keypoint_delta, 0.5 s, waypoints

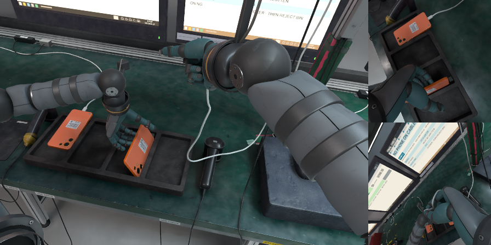R -8 212 424, -82 26 52, 58 41 71, 0, tips 16 40 124, 17 56 126, 6 45 63, -10 43 56, -22 42 51. L -97 542 546, 63 77 11, 77 -61 -15, 55, tips 22 4 124, 21 -64 125, 4 -67 126, -12 -68 121, -32 -86 109. Camera 1409, 5 66 75, 100 -8 0

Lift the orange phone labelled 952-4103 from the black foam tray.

Rt500510497i501491496m500500500r500500500l501499501 L505508502499505493490507495t500500500i500500500m500500500r500500500l504516500
